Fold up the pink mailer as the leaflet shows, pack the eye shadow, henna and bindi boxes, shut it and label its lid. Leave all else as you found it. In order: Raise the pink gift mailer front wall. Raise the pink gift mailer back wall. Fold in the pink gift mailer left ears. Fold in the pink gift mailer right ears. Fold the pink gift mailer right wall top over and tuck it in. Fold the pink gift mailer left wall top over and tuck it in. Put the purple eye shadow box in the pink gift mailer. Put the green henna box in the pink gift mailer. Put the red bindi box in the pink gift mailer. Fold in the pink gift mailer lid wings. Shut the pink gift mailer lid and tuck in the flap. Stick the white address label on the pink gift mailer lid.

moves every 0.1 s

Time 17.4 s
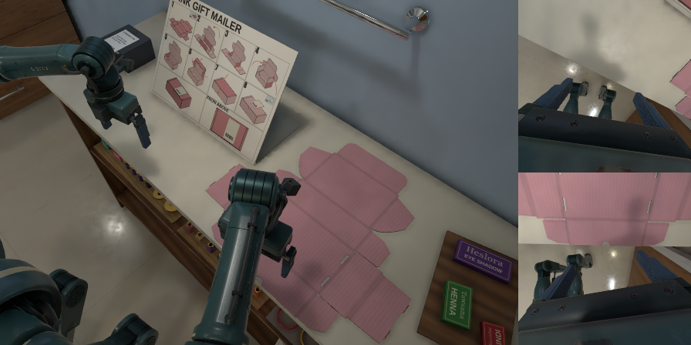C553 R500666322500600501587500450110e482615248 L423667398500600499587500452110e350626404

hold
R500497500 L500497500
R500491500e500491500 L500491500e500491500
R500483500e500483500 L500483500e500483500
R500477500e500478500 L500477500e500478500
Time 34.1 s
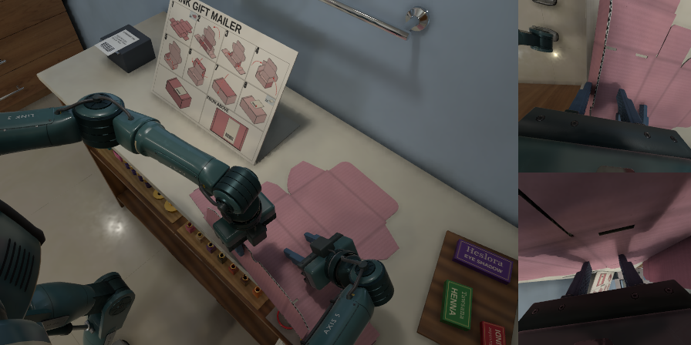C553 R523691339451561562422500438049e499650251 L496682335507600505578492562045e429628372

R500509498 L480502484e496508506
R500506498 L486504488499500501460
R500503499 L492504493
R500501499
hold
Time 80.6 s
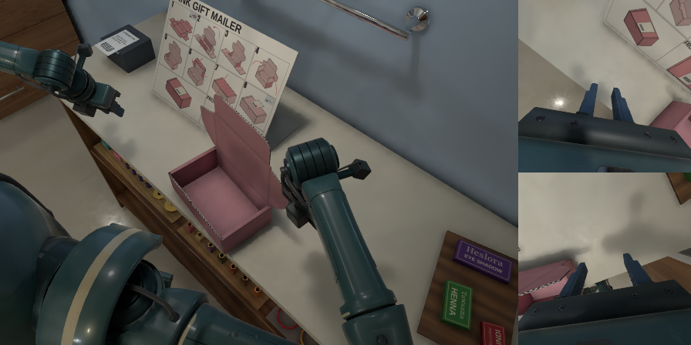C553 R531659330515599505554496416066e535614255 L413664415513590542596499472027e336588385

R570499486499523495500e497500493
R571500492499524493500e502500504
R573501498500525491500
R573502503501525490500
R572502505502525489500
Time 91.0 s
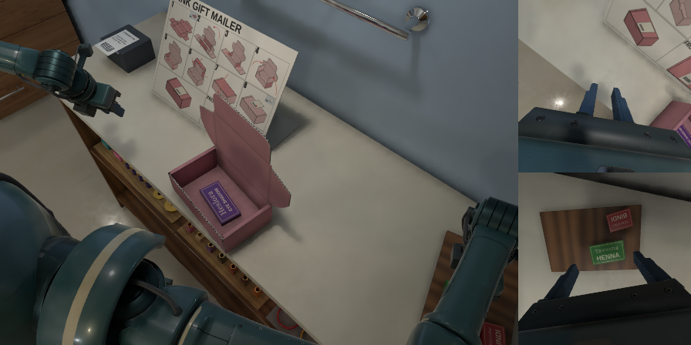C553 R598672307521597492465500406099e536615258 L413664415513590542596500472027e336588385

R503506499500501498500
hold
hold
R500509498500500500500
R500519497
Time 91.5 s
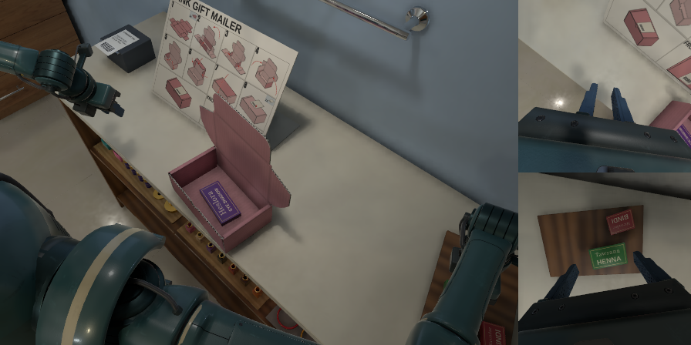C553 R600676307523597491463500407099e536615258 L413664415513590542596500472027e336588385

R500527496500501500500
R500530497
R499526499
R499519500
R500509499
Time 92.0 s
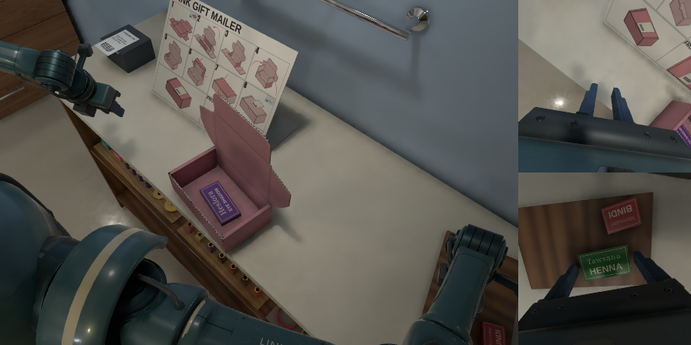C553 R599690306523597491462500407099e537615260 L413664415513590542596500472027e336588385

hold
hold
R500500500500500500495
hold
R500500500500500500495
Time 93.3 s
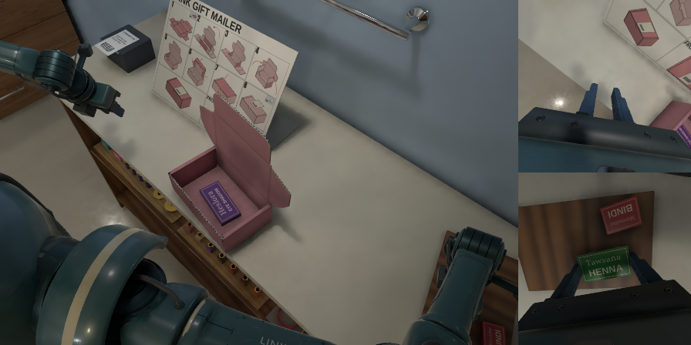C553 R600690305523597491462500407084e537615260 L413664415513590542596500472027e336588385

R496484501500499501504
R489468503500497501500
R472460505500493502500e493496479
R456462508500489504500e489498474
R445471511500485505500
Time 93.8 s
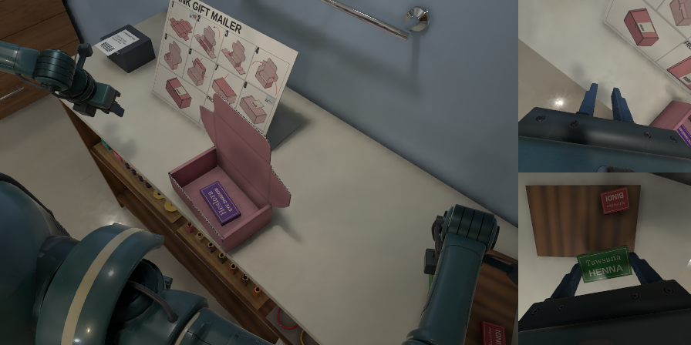C553 R585673308520598494475499403084e533614251 L413664415513590542596500472027e336588385

R438481512499483506500
R435489512499482506500
R433494512500482506500e493499489
R433498513500482506500e496503494
R433500514499482506500
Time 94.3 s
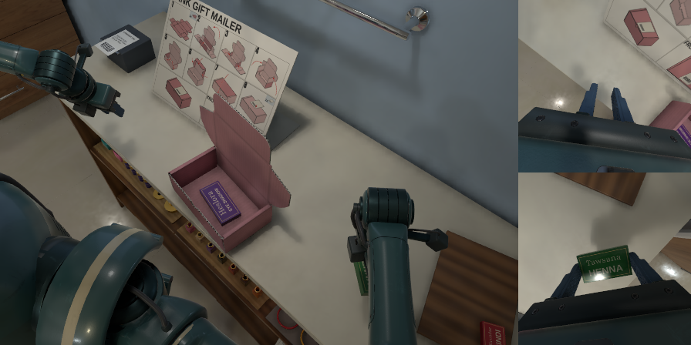C553 R550669315512599499509498400084e529613243 L413664415513590542596500472027e336588385

R433500517500482506500
R434500519500482505500
R436500522500483504500
R437500527501484503500
R440500531502485502500
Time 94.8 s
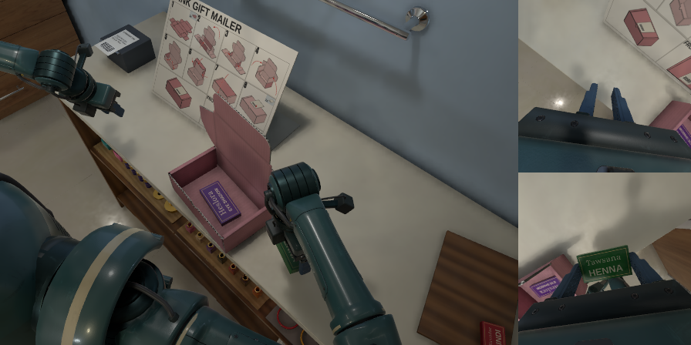C553 R515668327507600502540499408084e534614253 L413664415513590542596500472027e336588385

R443499535502487500500
R448499542502488498500
R453499548504489496500e508513585
R458503551505491494500e497509586
R462509551505493493500
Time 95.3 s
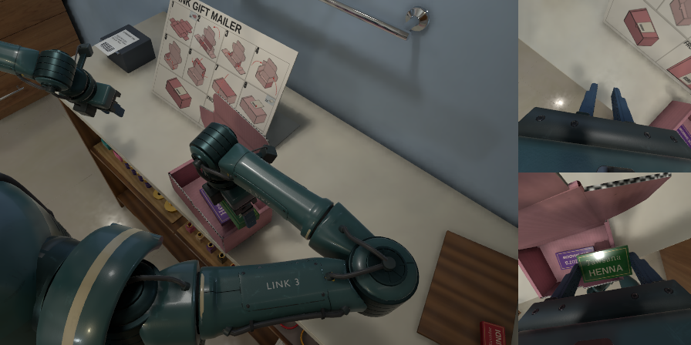C553 R489669352514599510557500418084e540620294 L413664415513590542596500472027e336588385

R466522547504494494500
R472534539504494496500
R483537524503496497500
R493534511
R498524503
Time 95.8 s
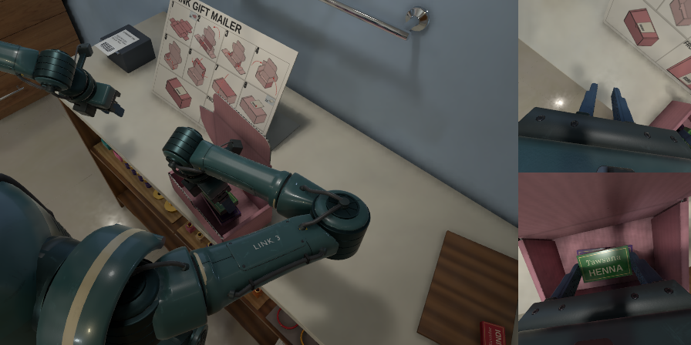C553 R479686367519597515563499422084e531629318 L413664415513590542596500472027e336588385

R500514500501499501511
hold
R500502499500500500500
hold
hold
hold
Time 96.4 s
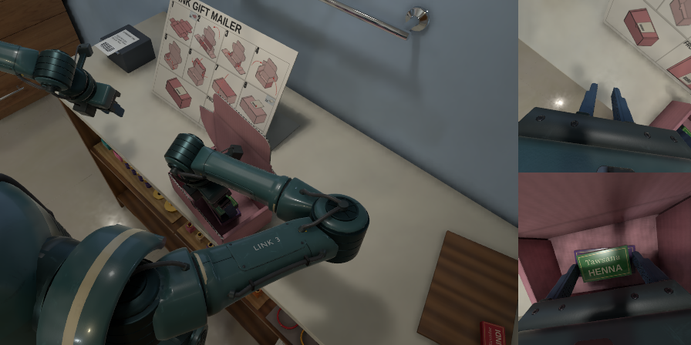C553 R479689366519597515563500422095e531631318 L413664415513590542596500472027e336588385

R501483500
R501465500
R500458500
R502461497499501500500
R516472479498504502500
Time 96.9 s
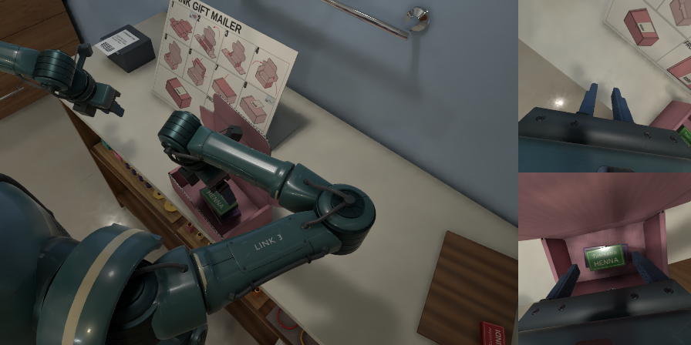C553 R479674366519597516563500422095e532624318 L413664415513590542596500472027e336588385

R532482460497507505500
R540487452496509506500
R542488453496510505500
R544489455496510505500
R546490456497510504474
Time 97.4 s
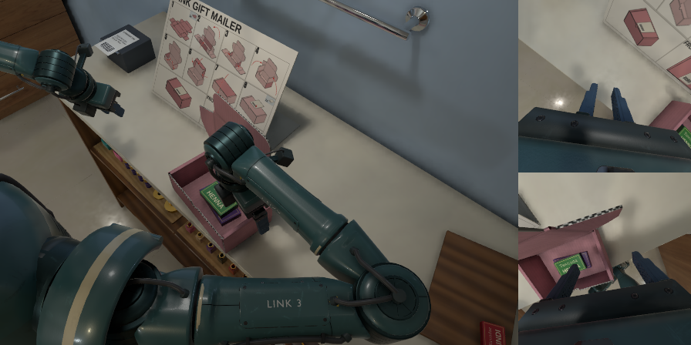C553 R498664345512599508551501414095e540618280 L413664415513590542596499472027e336588385

R548492458497511503500
R550493461497511502500
R553493464498511501500e480495445
R555494466498512500500e480498456
R557496468499512499500e481498465
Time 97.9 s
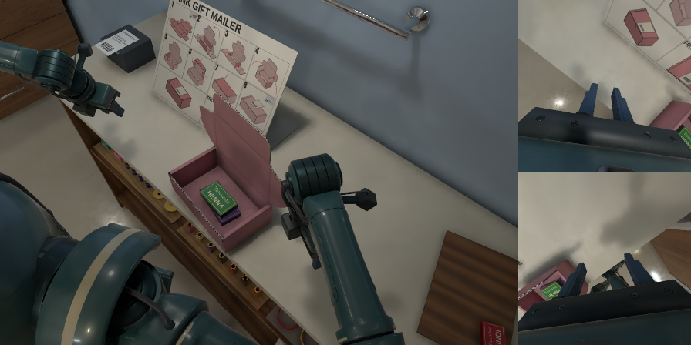C553 R528659321508600502530500405069e531614247 L413663415513590542596499472027e336588385

R558498470499512498500e485499476
R559499474499513497500
R561499477499513497500
R562501479499513496500
R562502480500513495500e503501504
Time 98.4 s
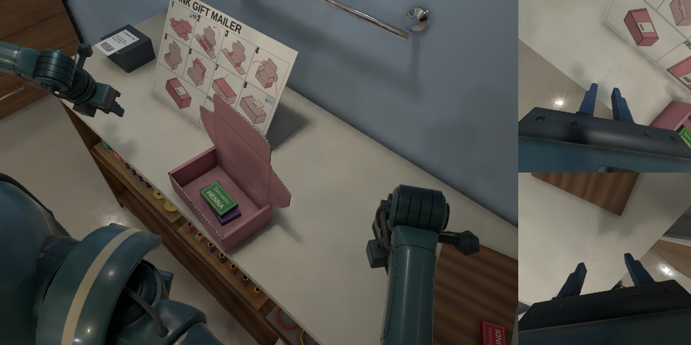C553 R560659307511599499506498400069e526613239 L413664415513590542596500472027e336588385

R563503482500513494500
R564505482500514494500
R563508482500513495500
R562512482500513495500
R559519484499512494500
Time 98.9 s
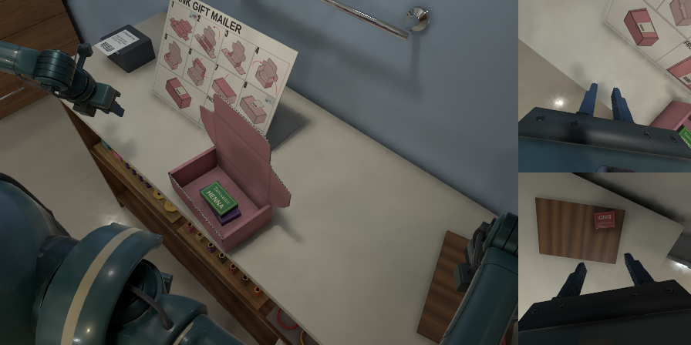C553 R594662296518598496481499402069e531613246 L413664415513590542596500472027e336588385

R554525485499511495500
R538527490500508496500
R521526496500504497500
R508516500
R502506501
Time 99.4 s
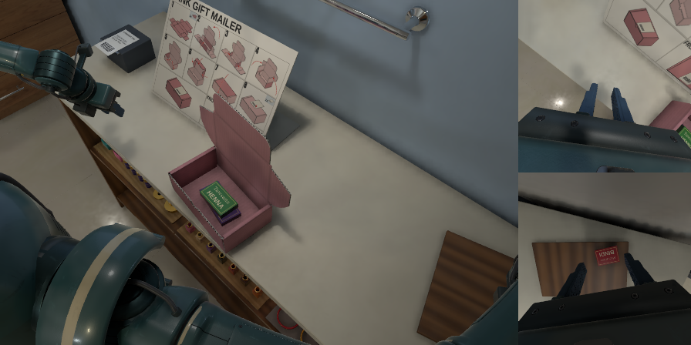C553 R612675291522597493469500405069e536614257 L413664415513590542596500472027e336588385

hold
hold
hold
hold
R499509499
R499519498
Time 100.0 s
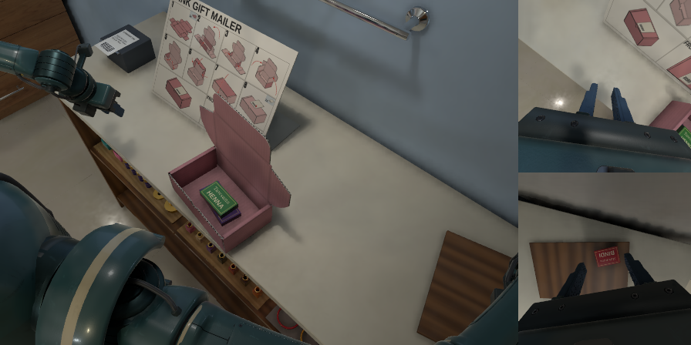C553 R612678291523597493469500405069e536614256 L413664415513590542596500472027e336588385

R499527498
R499530499
R500526499
R500517500
R500509500
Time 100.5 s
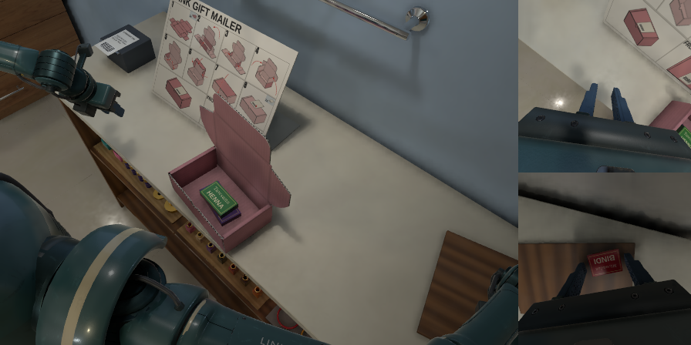C553 R611690290523597493469500405069e536615259 L413664415513590542596500472027e336588385

hold
hold
R499500500500500500495
hold
R500500500500500500495
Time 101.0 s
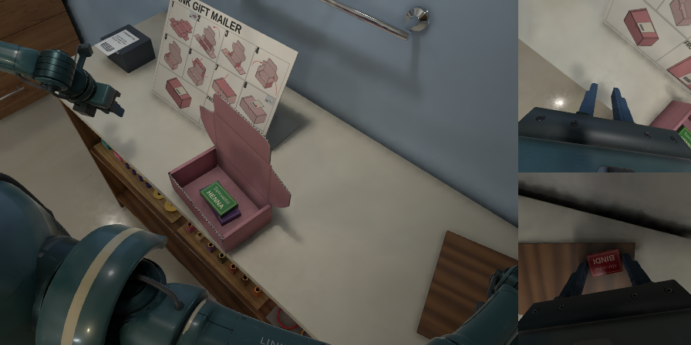C553 R611690290523597493469500405061e536615259 L413664415513590542596500472027e336588385

R501500500500500500495
R500500500500500500495
R500500500500500500495
R500499500500500500495
R500500500500500500495
R500500500
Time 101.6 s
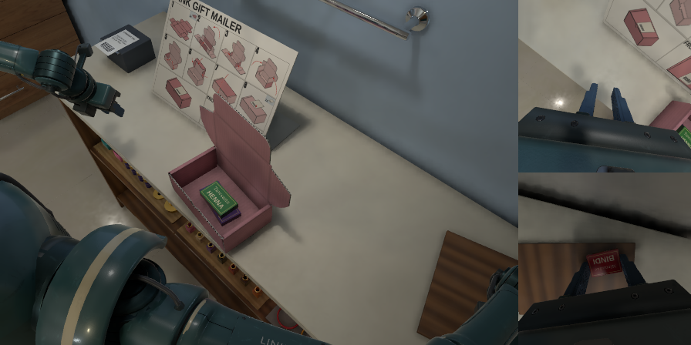C553 R611690290523597493469500405054e537615259 L413664415513590542596500472027e336588385

R500500500500500500495
hold
R500500500500500500504
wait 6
R495485501500499500500e497500490
R488469504500497501500e494498482
R472462509500494502500e489495474
R457465514500491503500e487493472
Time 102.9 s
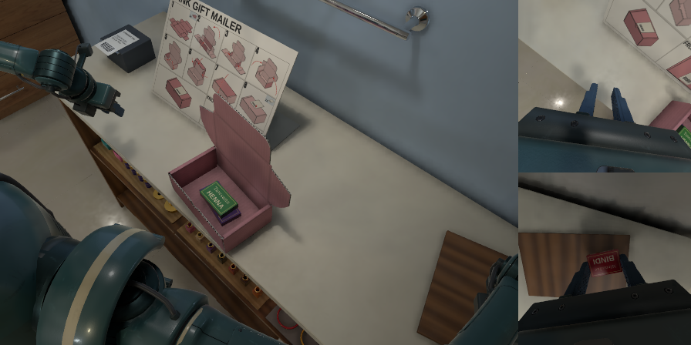C553 R605680292522597494474500403053e534614252 L413663415513590542596500472027e336588385

R446472517499488504500e486494473
R440481519499487505500e486496476
R438489520500486506500e488497481
R437493520500486506500e491497487
R436496520499486506500e493498490
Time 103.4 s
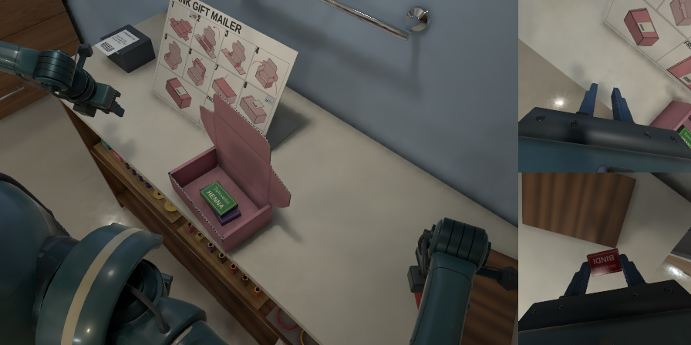C553 R573669302516599498498498400053e527612239 L413664415513590542596500472027e336588385

R436499521499486506500e496499494
R435500522500485506500e499499499
R436500522500485505500e502501502
R437500524500486504500e507501509
R438501526500487504500e513504519
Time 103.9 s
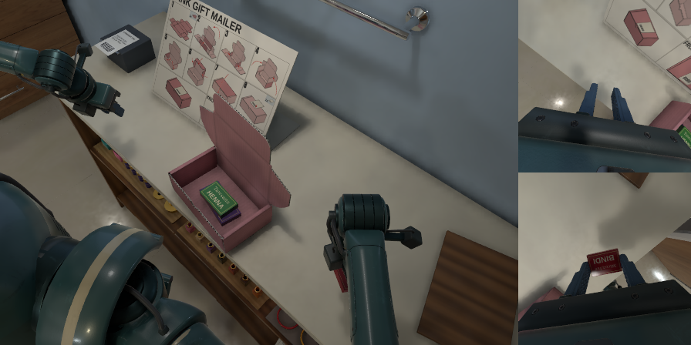C553 R539669314509600500525498403053e527612240 L413663415513590542596500472027e336588385

R439501529500487504500
R440500531501487503500
R442500533501488501500
R445499537502489500500
R448499542502489499500
